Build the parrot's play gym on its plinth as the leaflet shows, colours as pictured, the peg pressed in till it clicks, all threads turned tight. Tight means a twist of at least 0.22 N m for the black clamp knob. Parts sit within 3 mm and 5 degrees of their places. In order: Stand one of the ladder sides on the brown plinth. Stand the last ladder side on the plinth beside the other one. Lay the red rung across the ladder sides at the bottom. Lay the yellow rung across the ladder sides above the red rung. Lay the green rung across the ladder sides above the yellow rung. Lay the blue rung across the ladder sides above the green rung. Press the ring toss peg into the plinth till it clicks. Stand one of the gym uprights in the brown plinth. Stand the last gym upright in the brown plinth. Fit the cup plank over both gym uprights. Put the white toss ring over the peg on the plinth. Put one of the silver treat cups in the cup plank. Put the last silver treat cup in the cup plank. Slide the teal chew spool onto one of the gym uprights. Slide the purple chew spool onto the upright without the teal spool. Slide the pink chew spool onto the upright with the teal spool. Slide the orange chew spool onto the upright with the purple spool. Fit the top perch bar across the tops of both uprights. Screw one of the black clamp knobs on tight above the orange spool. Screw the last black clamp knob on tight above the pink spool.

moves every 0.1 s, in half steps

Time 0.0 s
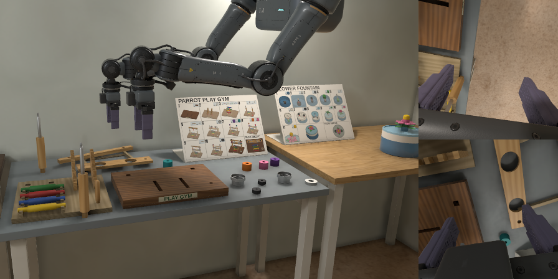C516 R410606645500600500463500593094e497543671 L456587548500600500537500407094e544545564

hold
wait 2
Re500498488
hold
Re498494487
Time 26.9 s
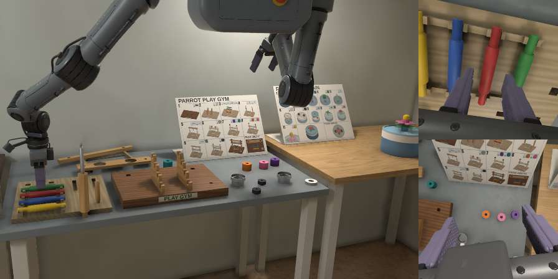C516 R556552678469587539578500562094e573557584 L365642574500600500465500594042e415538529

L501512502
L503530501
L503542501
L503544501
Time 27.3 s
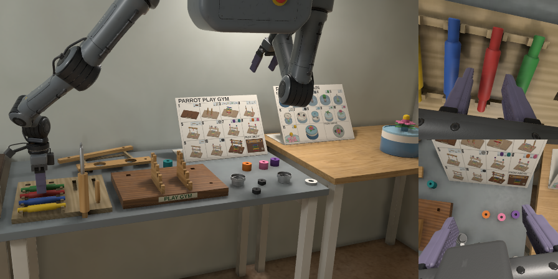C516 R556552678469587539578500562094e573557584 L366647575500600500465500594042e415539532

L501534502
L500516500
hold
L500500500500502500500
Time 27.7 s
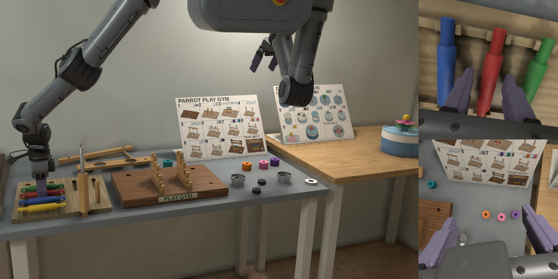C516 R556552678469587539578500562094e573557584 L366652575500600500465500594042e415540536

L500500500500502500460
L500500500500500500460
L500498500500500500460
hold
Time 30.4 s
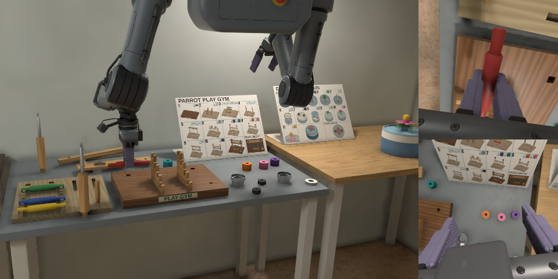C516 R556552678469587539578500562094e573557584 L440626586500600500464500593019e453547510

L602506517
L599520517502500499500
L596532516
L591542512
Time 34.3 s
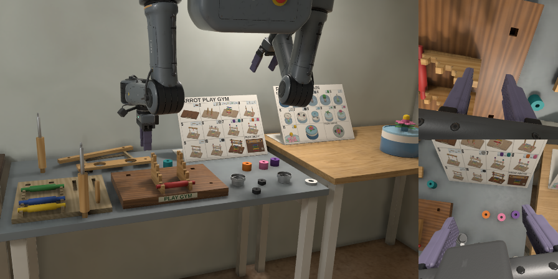C516 R556552678469587539578500562094e573557584 L444621617501600500463500593042e472557539

L423520429
L426522427498502501500
L426524427
L425524425e485494469
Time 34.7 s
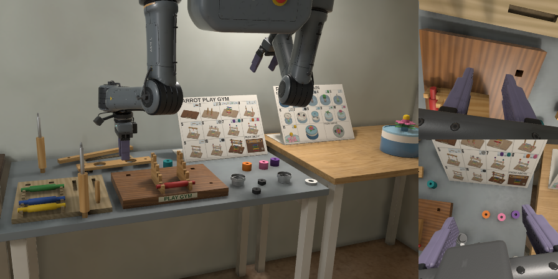C516 R556552678469587539578500562094e573557584 L427626601500600500465500593042e470556533

L426522424
L428522425
L425522425
L425522425
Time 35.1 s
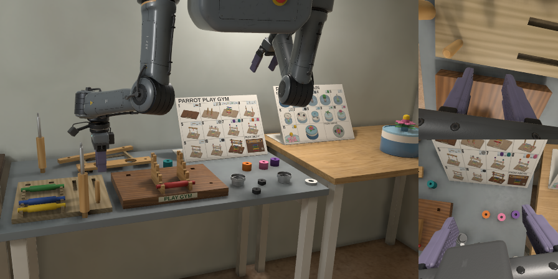C516 R556552678469587539578500562094e573557584 L411631585500600500464500593042e464555527

L426522427
L426522424
L426522424e454484470
L426524427e455482475
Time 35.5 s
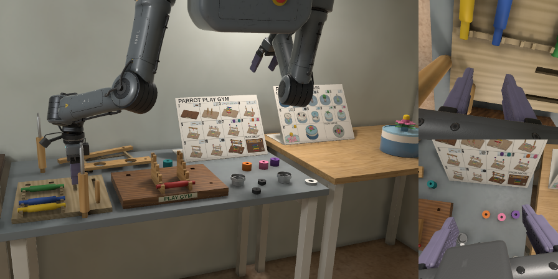C516 R556552678469587539578500562094e573557584 L394636568500600500465500593042e453552520

L426524427e451480477
L425522425e449480481
L436518434
L455512453
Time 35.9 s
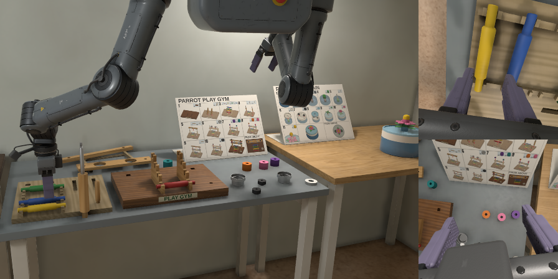C516 R556552678469587539578500562094e573557584 L379641552500600500465500593042e442547516

L474508474501502502500
L491504489
L499500498500500500500
hold
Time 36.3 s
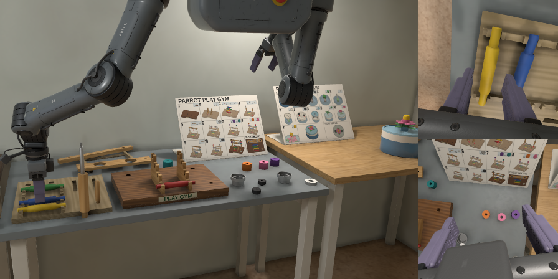C516 R556552678469587539578500562094e573557584 L375642549500600500465500594042e439546515

L500500500
L502510499
L504530502
L503542505
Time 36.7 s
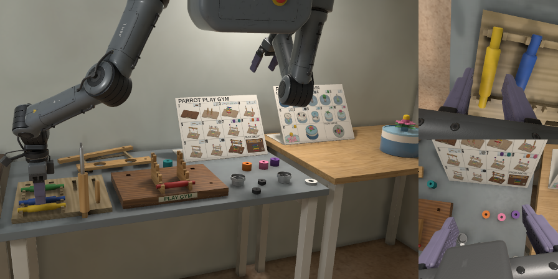C516 R556552678469587539578500562094e573557584 L375645549500600500465500594042e439546516

L501544502
L499532498499498503500
L499514498
L503504501500500500500
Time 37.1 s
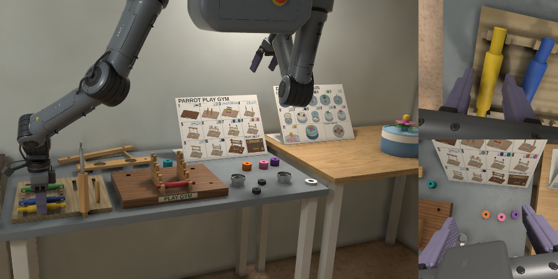C516 R556552678469587539578500562094e573557584 L376652549499600500464500593042e437546518

L500500500
L500498500500500500460
L500498500500500500460
L500500500500500500460
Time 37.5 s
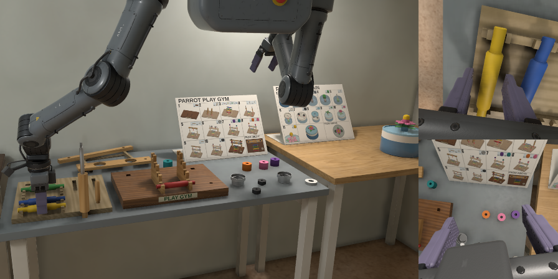C516 R556552678469587539578500562094e573557584 L376652549500600500464500593041e437546518

hold
L500500500500500500473
hold
L500500500
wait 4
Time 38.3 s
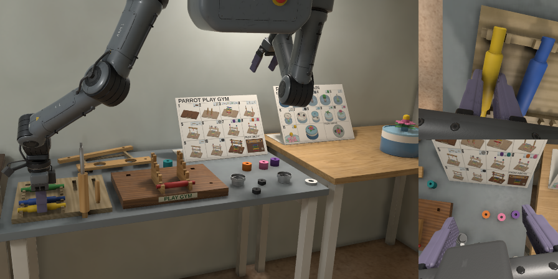C516 R556552678469587539578500562094e573557584 L376652549500600500465500593019e437546518

L500480500
L503460505e520502490
L520446523
L541438545
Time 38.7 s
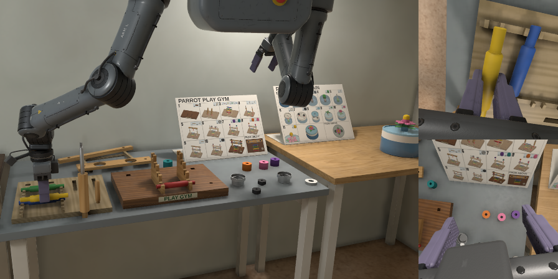C516 R556552678469587539578500562094e573557584 L379642552499600500464500593019e441547516

L551434560
L556434564
L557434566e542528546
L549436564500500500500e518520543
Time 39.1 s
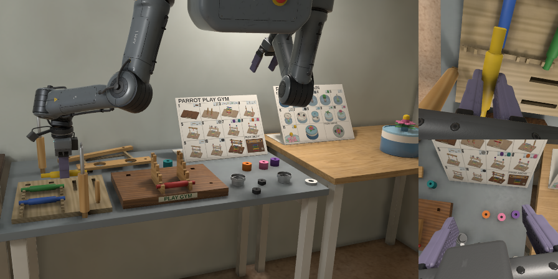C516 R556552678469587539578500562094e573557584 L391627566499600500464499593019e452551520

L523448554501500502500e446476476
L519472528499500498500e394438426
L525486510e420450447
L530486514e461476480
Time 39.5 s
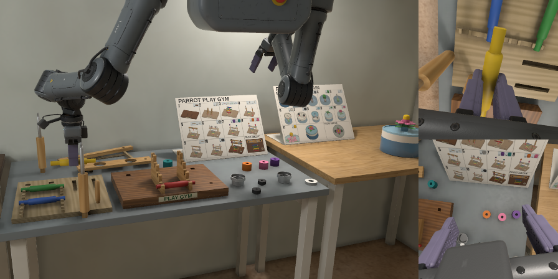C516 R555552678469587539578500562094e573557584 L396621572499600500464500593019e438544512

L523482521e472484494
L512480518e465480494
L516480521e455474493
L534466538e426456496
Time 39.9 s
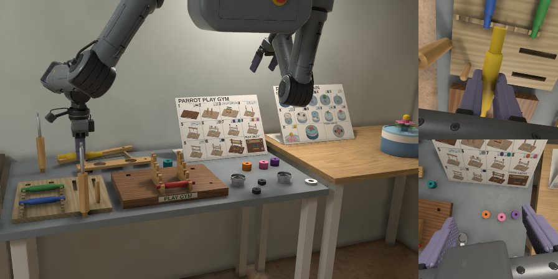C516 R556552678469587539578500562094e573557584 L400616577499600500464500593019e430539511

L555450555e398438512
L573452560e399442532
L585466557501500497500e418458551
L595486550e443478559
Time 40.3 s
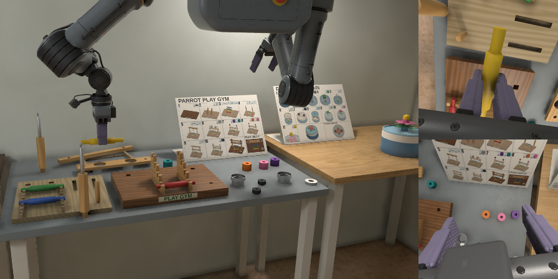C516 R556552678469587539578500562094e573557584 L417607590499600500464500593019e410528517

L598502544e465498563
L600520533e486512559
L599536524e500520555
L597546518502498499500e507524551
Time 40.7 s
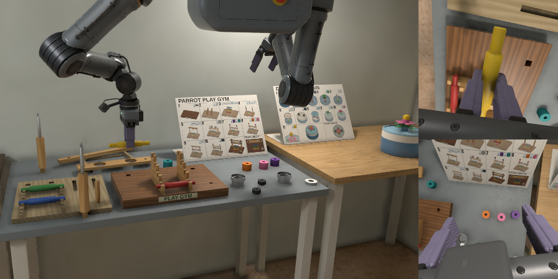C516 R556552678469587539578500562094e573557584 L439613596499600500464500593019e406530530

L595550514e514528548
L593550511e532538539
L595550510
L595552510
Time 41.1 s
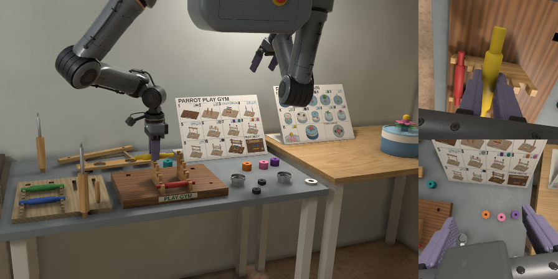C516 R556552678469587539578500562094e573557584 L457623599500600500463500593019e413538539

L592552509500500500500
L570544509
L542534506
L517518504
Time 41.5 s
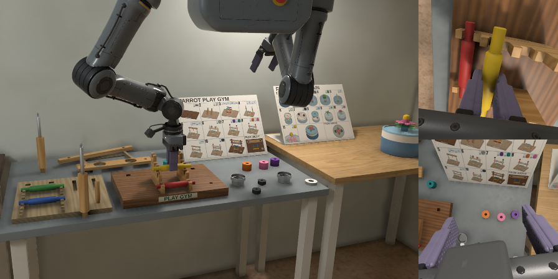C516 R556552678469587539578500562094e573557584 L473634600499600500463500593019e423546542

hold
L500500500
hold
hold
L500510500
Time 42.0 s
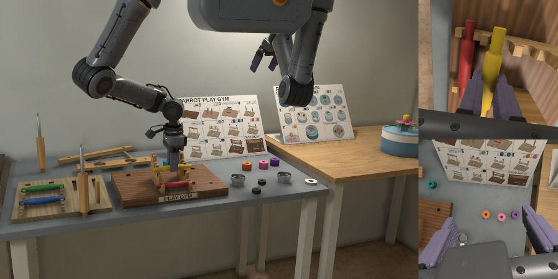C516 R556552678469587539578500562094e573557584 L473634600500600500463500593019e423546543

L500522500
L501528502
L500530500
L500520500
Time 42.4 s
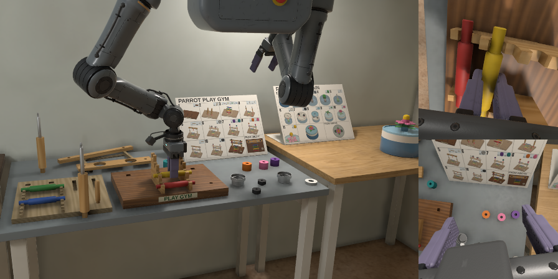C516 R556552678469587539578500562094e573557584 L473640600500600500463500593019e423546544

hold
hold
L500502500500500500514
hold
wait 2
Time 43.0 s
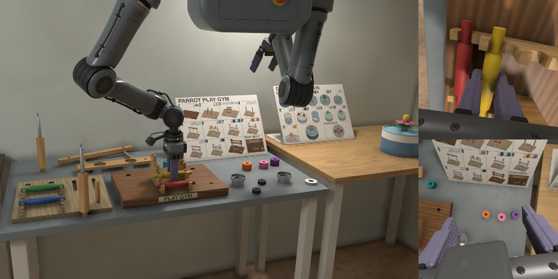C516 R556552678469587539578500562094e573557584 L473640600500600500463500593022e423546544

hold
hold
L500490500
L500472500
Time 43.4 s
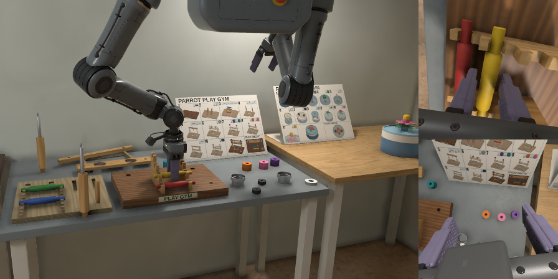C516 R556552678469587539578500562094e573557584 L473640600500600500464500593033e423546544

L490450499500500500509
L466434496
L440428492
L422430491e455466489
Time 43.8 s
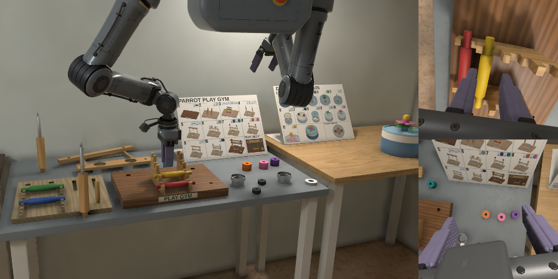C516 R556552678469587539578500562094e573557584 L468628600500600501464499593033e420543540

L411440491e427444502
L401452491e408422505
L396468487e418418491
L393486486
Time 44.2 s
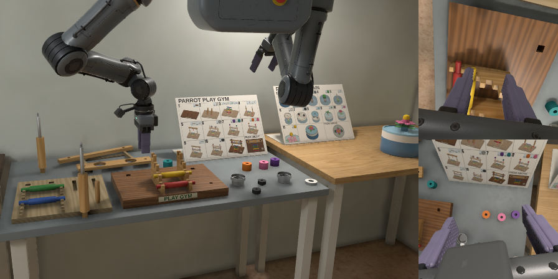C516 R555552678469587539578500562094e573557584 L445616597499600500464499593042e403528539

L393504486
L393518486e471450466
L394526488e480460473
L399534487500502500500e485470484
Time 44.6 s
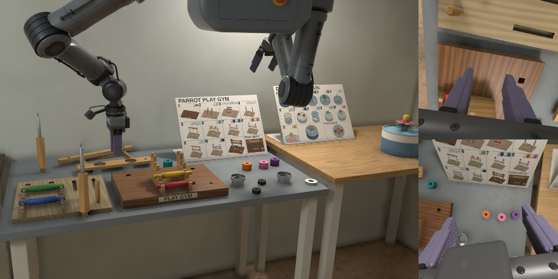C516 R556552678469587539578500562094e573557584 L422619594500600500464500593042e395517532

L397538488
L399538487
L397538488
L397538488
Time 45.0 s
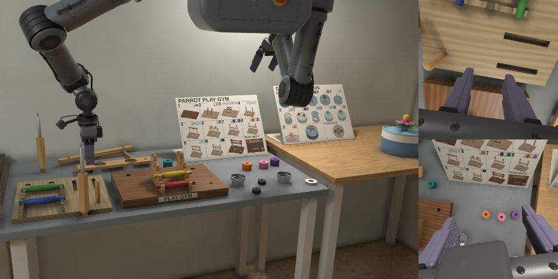C516 R556552678469587539578500562094e573557584 L399627592500600500464500593042e394514532

L400538489
L399538487
L399538487500500500500
L401538488
